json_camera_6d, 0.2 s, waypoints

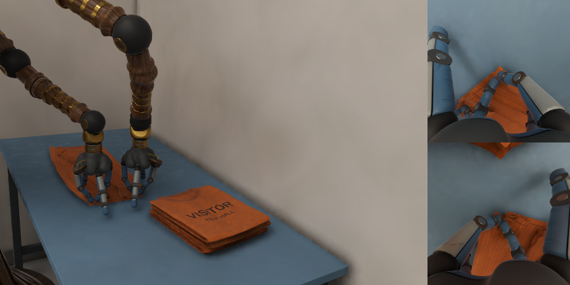R -287 185 1599, -8 95 29, -100 -6 -7, 0, tips 0 -5 179, 131 0 169, 1 13 177, -131 0 169. L -432 200 1507, -7 95 29, -84 10 -53, 0, tips 0 9 180, 131 0 169, 0 -10 180, -130 0 169. Base. Camera 1489, 7 -95 -30
{"right": {"position": [-0.287, 0.185, 1.599], "rotation": [0.046, 0.294, -0.955, -0.996, -0.060, -0.066], "gripper": 0.000, "thumb": [0.000, -0.005, 0.179], "index": [0.131, 0.000, 0.169], "middle": [0.001, 0.013, 0.177], "ring": [-0.131, 0.000, 0.169]}, "left": {"position": [-0.432, 0.200, 1.507], "rotation": [0.535, 0.285, -0.795, -0.841, 0.099, -0.531], "gripper": 0.000, "thumb": [0.000, 0.009, 0.180], "index": [0.131, 0.000, 0.169], "middle": [0.000, -0.010, 0.180], "ring": [-0.130, 0.000, 0.169]}, "base": [0.000, 0.000, 0.000]}

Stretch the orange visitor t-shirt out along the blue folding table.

{"right": {"position": [-0.287, 0.186, 1.599], "rotation": [0.046, 0.294, -0.955, -0.996, -0.059, -0.066], "gripper": 0.000, "thumb": [0.000, 0.025, 0.156], "index": [0.123, 0.000, 0.174], "middle": [0.000, -0.026, 0.147], "ring": [-0.123, 0.000, 0.174]}, "left": {"position": [-0.432, 0.201, 1.507], "rotation": [0.536, 0.286, -0.794, -0.841, 0.098, -0.532], "gripper": 0.000, "thumb": [0.000, -0.024, 0.156], "index": [0.125, 0.000, 0.173], "middle": [0.000, 0.034, 0.143], "ring": [-0.123, 0.000, 0.174]}, "base": [0.000, 0.000, 0.000]}
